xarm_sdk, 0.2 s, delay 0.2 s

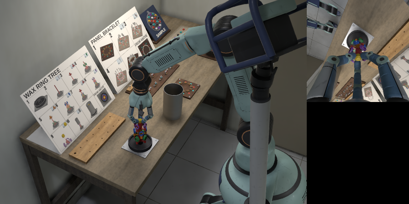R 408 30 152, 3 0 -100, 100 -7 3, 14, tips 0 -14 147, 13 8 146, -14 7 147. Base. Camera -63 1022 1186, 29 -70 -65, -92 -39 1
arm.set_servo_cartesian([408.3, 30.3, 151.9, 178.2, 0.0, 85.9])
arm.set_gripper_position(84)
arm.move_thumb(0.0, -14.2, 146.6)
arm.move_index(13.3, 8.4, 146.2)
arm.move_middle(-13.6, 6.7, 146.8)
base.move(0.0, 0.0, 0.0)

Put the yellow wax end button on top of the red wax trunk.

arm.set_servo_cartesian([408.4, 30.2, 151.5, 178.2, 0.0, 85.8])
arm.set_gripper_position(69)
arm.move_thumb(0.0, -12.6, 146.1)
arm.move_index(12.3, 8.4, 146.2)
arm.move_middle(-12.5, 6.9, 146.8)
